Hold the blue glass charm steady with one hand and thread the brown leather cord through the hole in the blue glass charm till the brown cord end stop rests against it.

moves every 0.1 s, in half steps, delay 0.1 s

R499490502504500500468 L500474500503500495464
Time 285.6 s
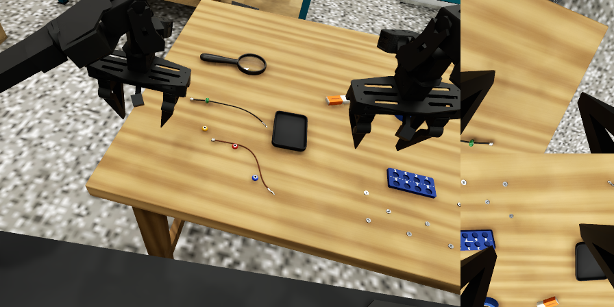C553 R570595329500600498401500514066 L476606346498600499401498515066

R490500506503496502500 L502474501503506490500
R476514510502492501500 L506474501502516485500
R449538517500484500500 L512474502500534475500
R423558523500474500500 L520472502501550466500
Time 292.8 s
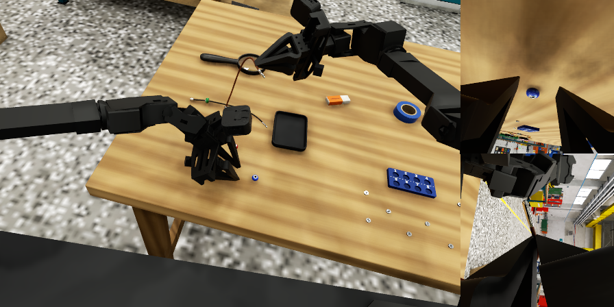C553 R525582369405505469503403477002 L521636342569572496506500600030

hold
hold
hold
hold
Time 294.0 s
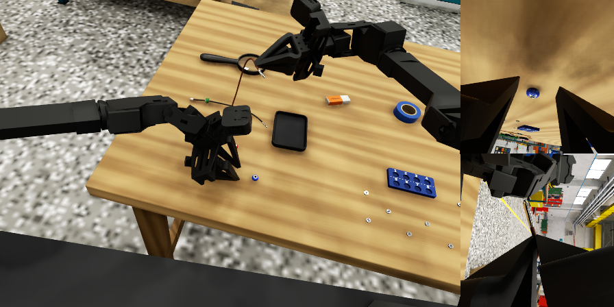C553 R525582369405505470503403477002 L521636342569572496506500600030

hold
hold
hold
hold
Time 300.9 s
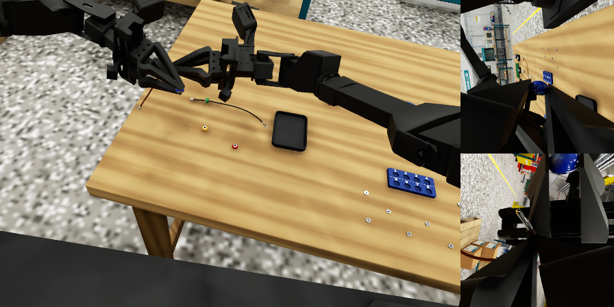C553 R488584366400493496508410458002 L493588351588530463482592534013

hold
hold
hold
hold
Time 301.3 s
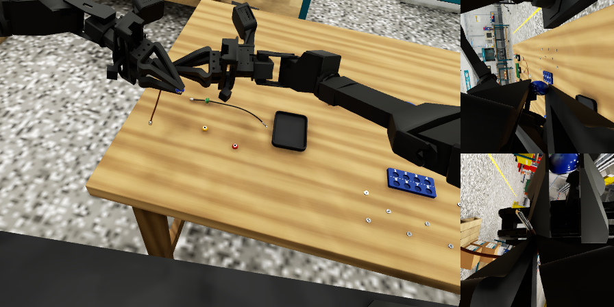C553 R488583366400493496508410458002 L493588351588530464482592534013

hold
hold
hold
hold
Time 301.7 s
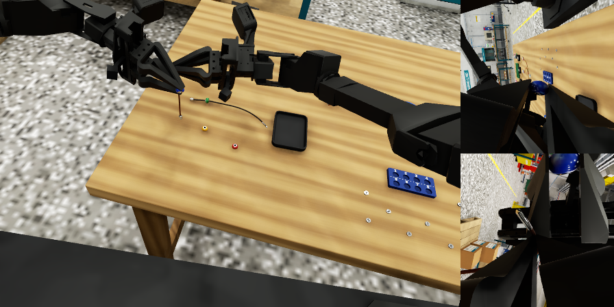C553 R488583366400493496508410458002 L493588351588530464482592534013

hold
hold
hold
hold
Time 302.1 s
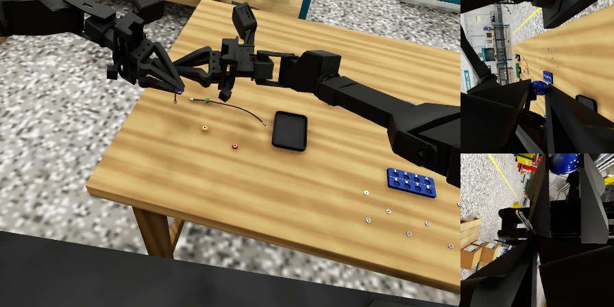C553 R488583366400493496508410458002 L493588351588530464482592534013

hold
hold
hold
hold
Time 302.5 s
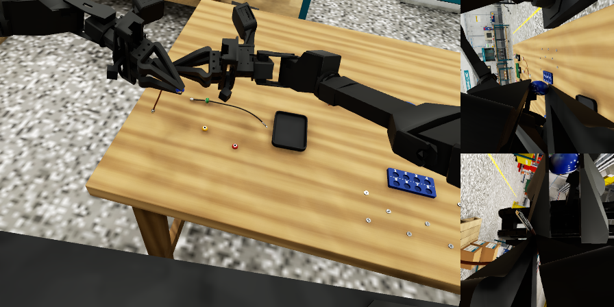C553 R488583366400493496508410458002 L493588351588530464482592534013

hold
hold
hold
hold
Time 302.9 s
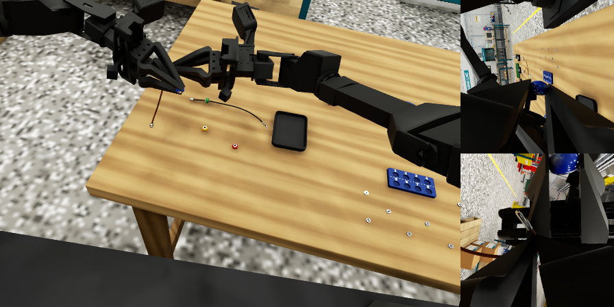C553 R488583366400493496508410458002 L493588351588530464482592534013

hold
hold
hold
hold
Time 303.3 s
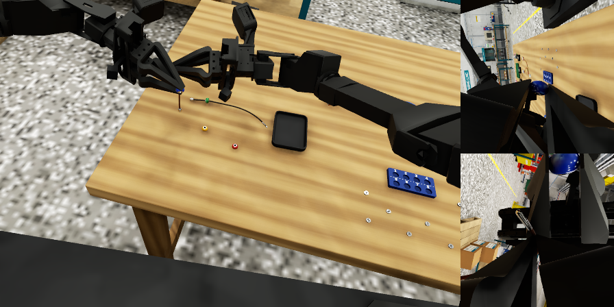C553 R488583366400493496508410458002 L493588351588530464482592534013

hold
hold
hold
hold
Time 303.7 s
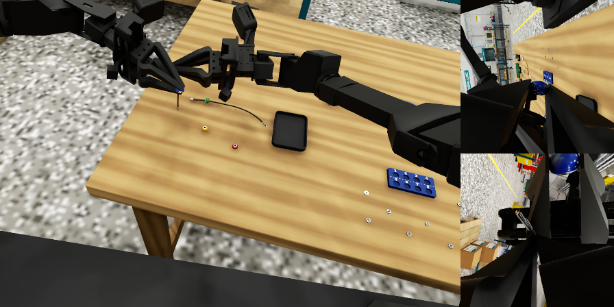C553 R488583366400493496508410458002 L493588351588530464483592534013

hold
hold
hold
hold
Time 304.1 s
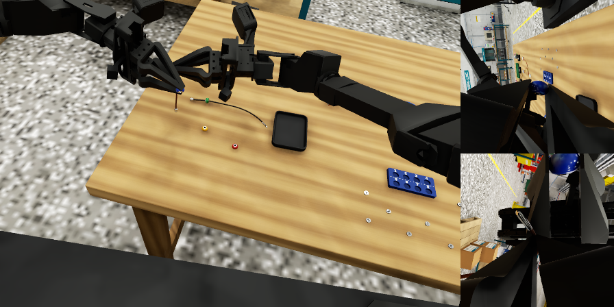C553 R488583366400493496508410458002 L493588351588530464483592534013

hold
hold
hold
hold
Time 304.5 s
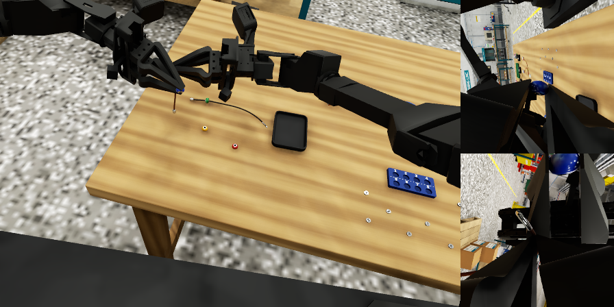C553 R488583366400493496508410458002 L493588351588530464483592534013

hold
hold
hold
hold
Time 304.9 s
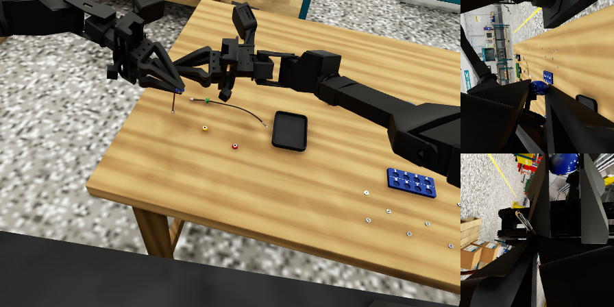C553 R488583366400493496508410458002 L493588351588530464483592534013

hold
hold
hold
hold
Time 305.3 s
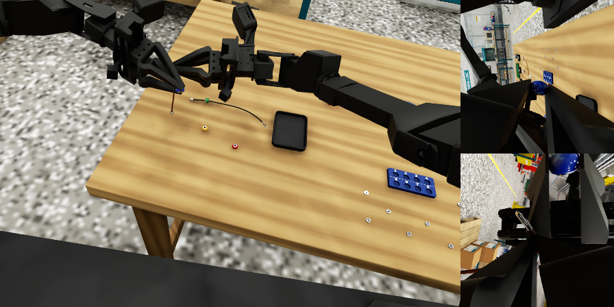C553 R488583366400493496508410457002 L493588351588530464483592534013

hold
hold
hold
hold
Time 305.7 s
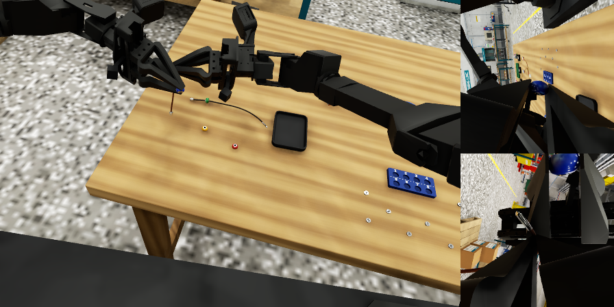C553 R488583366400493496508410457002 L493588351588530464483592534013

hold
hold
hold
hold
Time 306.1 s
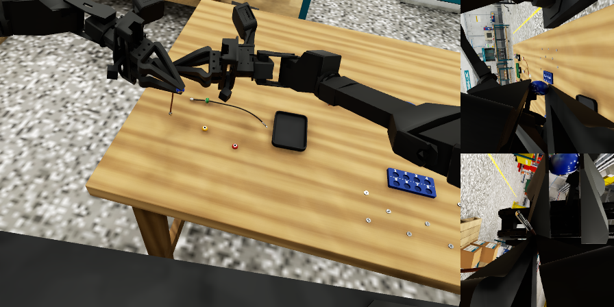C553 R488583366400493496508410457002 L493588351588530464483592534013

hold
hold
hold
hold
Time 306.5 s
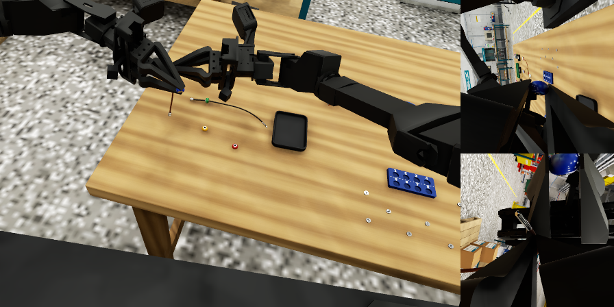C553 R488583366400493496508410457002 L493588351588530464483592534013

R505450496
R511442501
R515438502
R520432497509500505500
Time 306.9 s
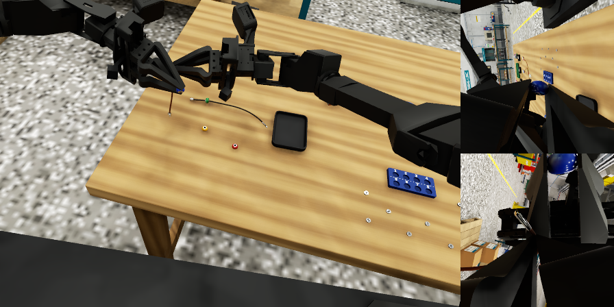C553 R488583366400493496508409458002 L493588351588530464483592534013

R522430494 L502472501
R520426488
R516434488
R512446491507500504500
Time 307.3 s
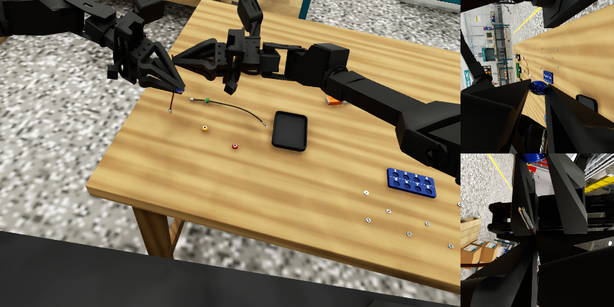C553 R490579366400493496508410458001 L493588351588530464483592534013

R509454491
hold
hold
hold
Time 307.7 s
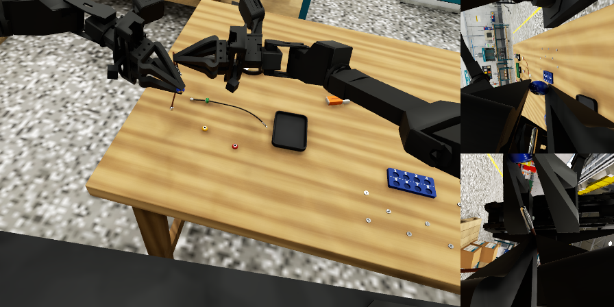C553 R491578366400494496508410458001 L493588351588530463483592534013

hold
hold
hold
hold
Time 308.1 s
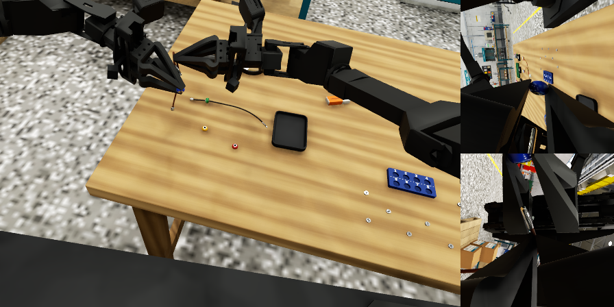C553 R491578366400494496508410458001 L493588351588530463483592534013

R506458490506514510500
R506460485505526516500
R509460480502538522500
R510462474499542522500
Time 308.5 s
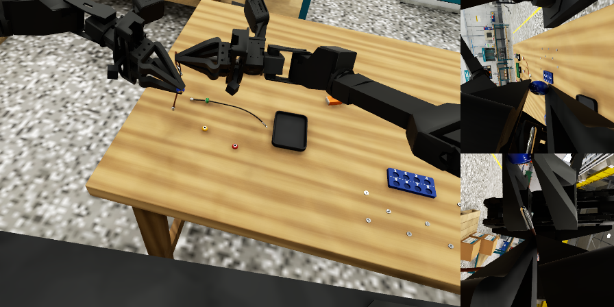C553 R492578366401490504507410457001 L493588351588530463483592534013

R512466470498534520500
R514468471501522514500
R513468477
hold
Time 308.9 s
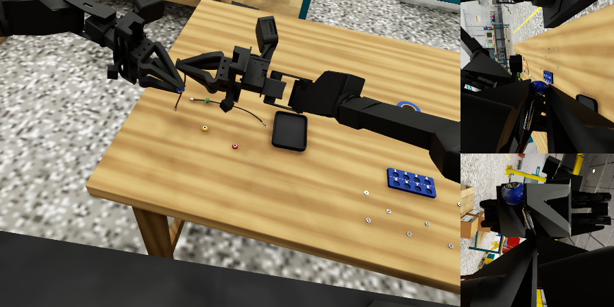C553 R493579362404484521506409459002 L493588351588530463483592534013

hold
hold
hold
hold
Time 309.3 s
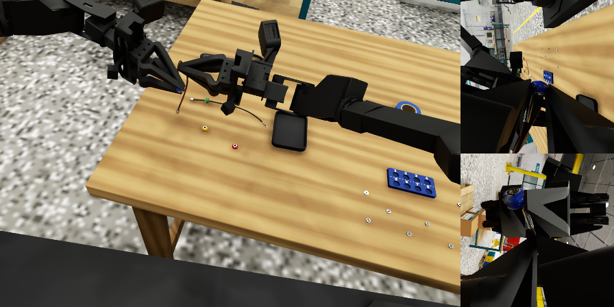C553 R493579362404483523506409459002 L493588351588530463483592534013

hold
hold
hold
hold
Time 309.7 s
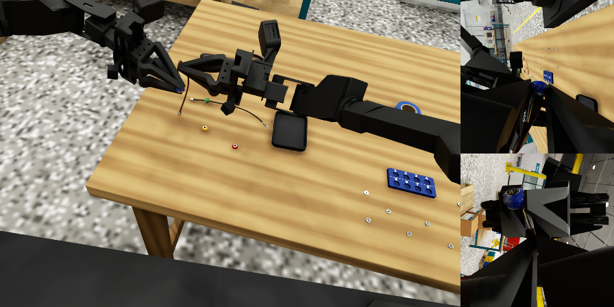C553 R493579362404483523506409459002 L493588351588530463483592534013

hold
hold
hold
hold
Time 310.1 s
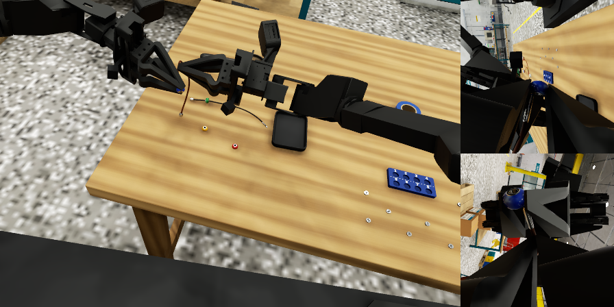C553 R493579362404483523506409459002 L493588351588530463483592534013

hold
hold
hold
hold
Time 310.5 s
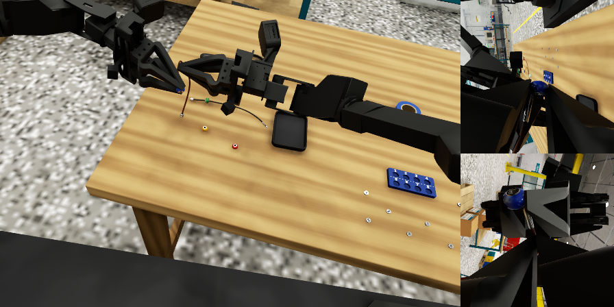C553 R493579362404483523506409459002 L493588351588530463483592534013

R502472501
R505478507505502503500
R507476504507502504500
R509470496
R508470491
R504472484506500506500
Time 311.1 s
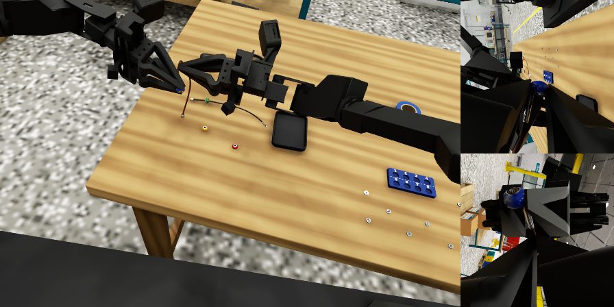C553 R494579362404483523506409459002 L493588351588530463483592534013

hold
hold
hold
hold
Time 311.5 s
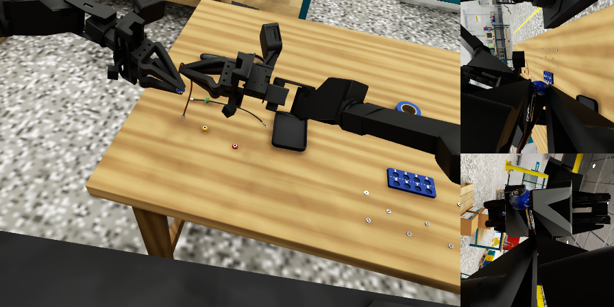C553 R494580362404483523506409459002 L493588351588530463483592534013

R497472494505498503500
R495478502503500502500
R493478505
R491478504
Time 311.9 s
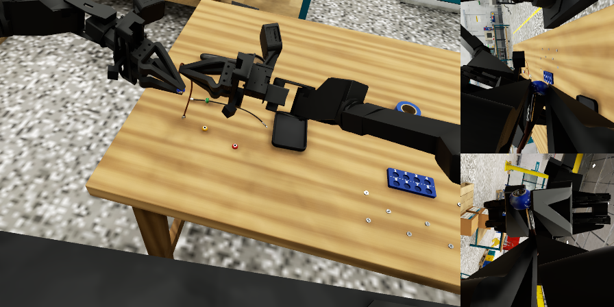C553 R494580362404483524506409460002 L493588351588530463483592534013

R492478502
hold
hold
hold
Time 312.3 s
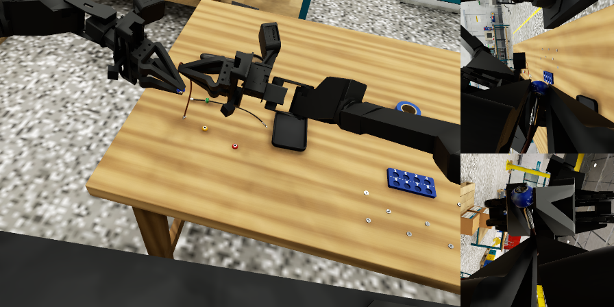C553 R493580362404483524506409460002 L493588351588530463483592534013

hold
hold
R503470495
R508464491507500504500
R510464487
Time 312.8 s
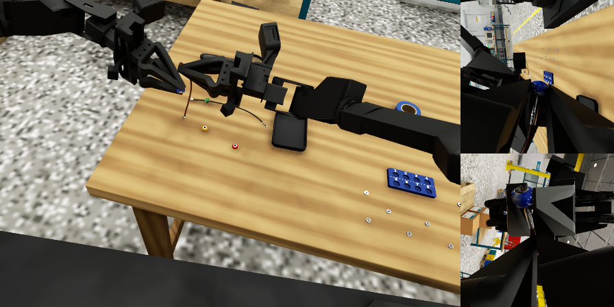C553 R493580362404484524506409460002 L493588351588530463483592534013

R511464485
R511464485509502505500
hold
hold
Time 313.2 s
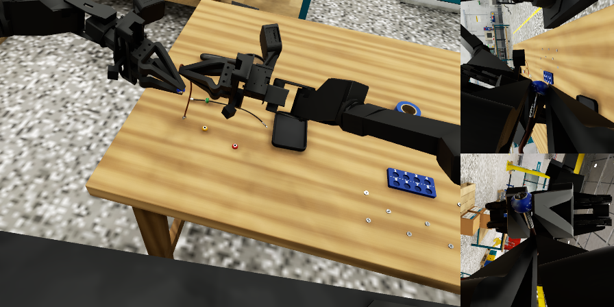C553 R494580361404484524505409460002 L493588351588530463483592534013

hold
R506466485
R507468476
R508472470
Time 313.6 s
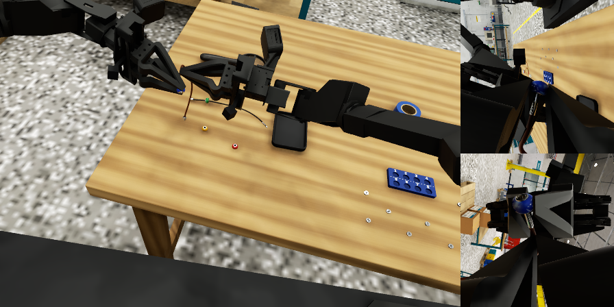C553 R494580361404484525505409459002 L493588351588530463483592534013

R506472469
R503472474
hold
hold
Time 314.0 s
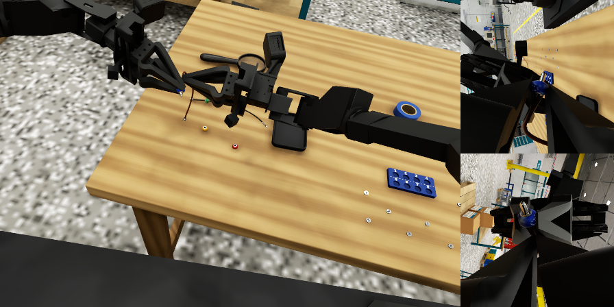C553 R495581358405484525505409459002 L493588351588530463483592534013

hold
hold
hold
hold
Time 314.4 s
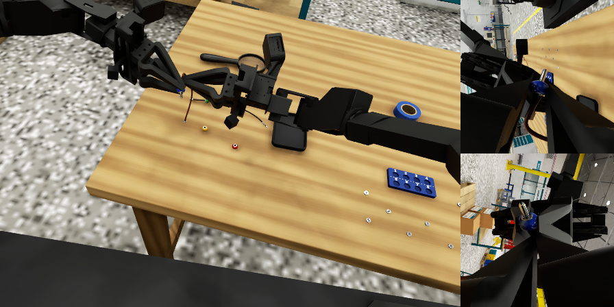C553 R495581358405484525505409459002 L493588351588530463483592534013

hold
hold
hold
hold
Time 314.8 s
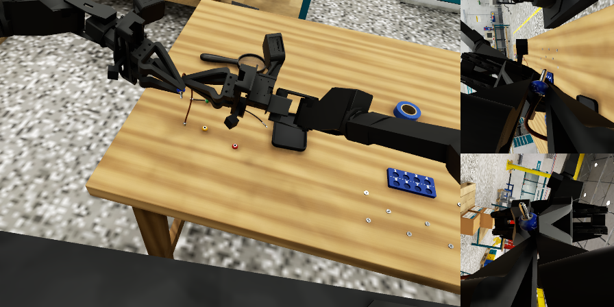C553 R495581358405484525505409459002 L493588351588530463483592534013

hold
hold
hold
hold
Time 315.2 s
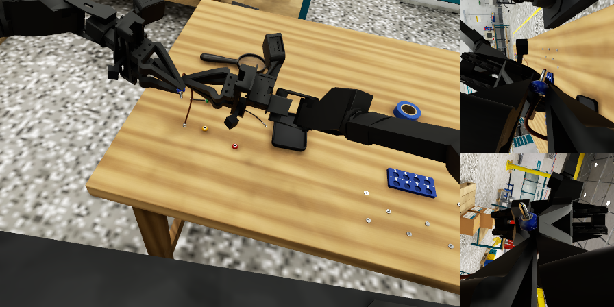C553 R495581358405484525505409459002 L493588351588530463483592534013

R501464489509498505510
R501464489509498505507
hold
R507462492507500504500
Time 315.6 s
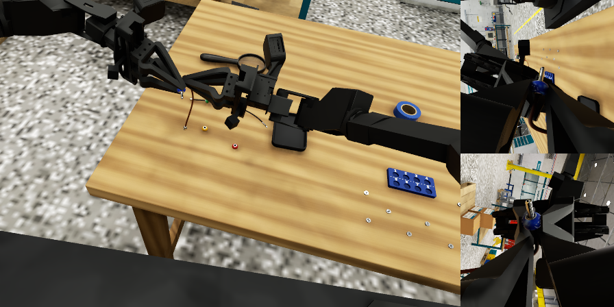C553 R495582357404483525505409459007 L493587350588529463483593534013

R515464497
R523464499
R533466502505500503500
R535470499505498503500
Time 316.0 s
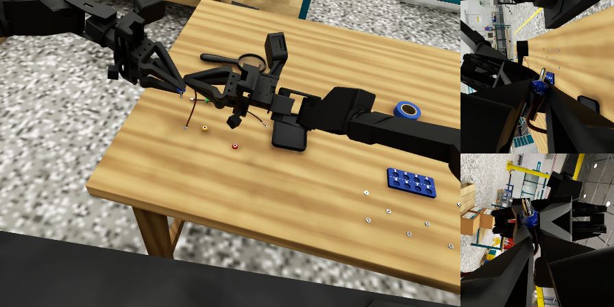C553 R496581358404484524505409459007 L493587350588529463483593534013

R532474493506494501520
R522478478507490499500
R512480466508488498500
R504482456508488498500
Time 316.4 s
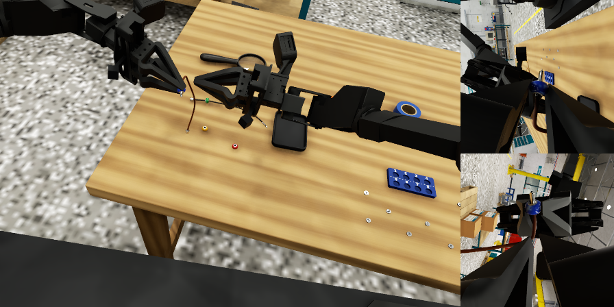C553 R500582357403485521505409459007 L493587350588529463483593534013

R494484453508488498500
R488488464508490498500
R481492476507492499500
R483490486506494501500
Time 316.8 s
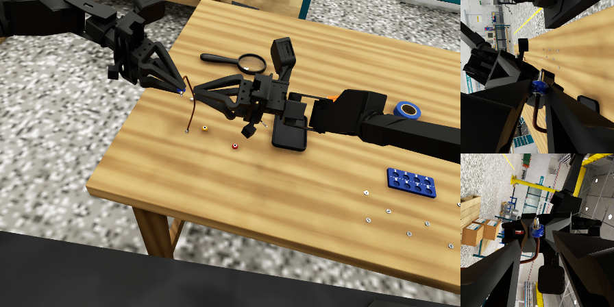C553 R500584352402488516505409458027 L493587350588529463483593534013

hold
hold
hold
R489482499
R482482499505500503492
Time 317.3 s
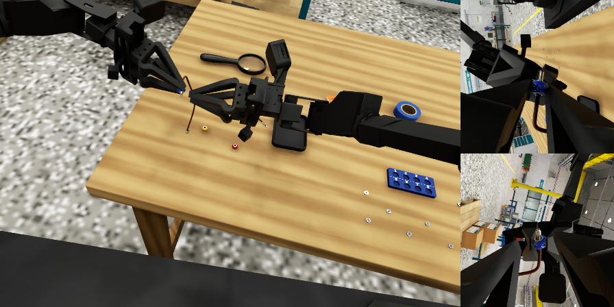C553 R498585351402488514505409458027 L493587350588529463483593534013

R478480499
R475478500504500505500
hold
R487478502505500503482
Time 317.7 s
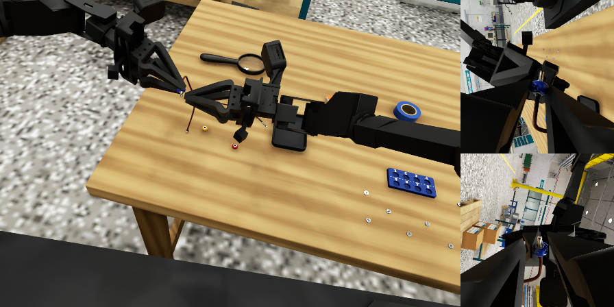C553 R496585351402488514505409459019 L493587351588529463483593534013

R494478503505500503500
hold
hold
hold
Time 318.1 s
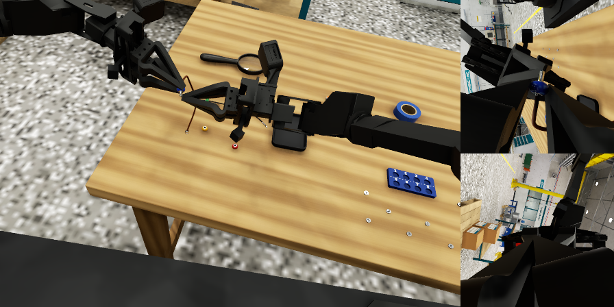C553 R495585351402489515505409459000 L493588351588530464483593534013

hold
hold
hold
hold
